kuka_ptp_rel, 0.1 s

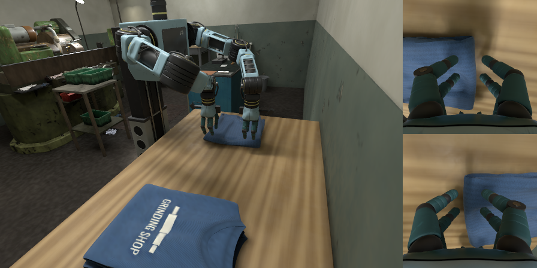R joints 78 27 -115 124 62 -67 10, 276 -39 76, -1 8 -100, -6 100 8, 38, tips 19 -27 131, 19 27 131, -19 27 131, -19 -27 131. L joints 73 3 -100 69 -103 78 -16, 461 -22 76, -1 8 -100, 7 -99 -8, 38, tips 19 27 131, 19 -27 131, -19 -27 131, -19 27 131. Torso joints 783. Base. Camera 633 -865 536, -39 79 -47, 91 41 -6

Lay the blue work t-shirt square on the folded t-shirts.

R: GRIP(38.6)
L: GRIP(38.2)
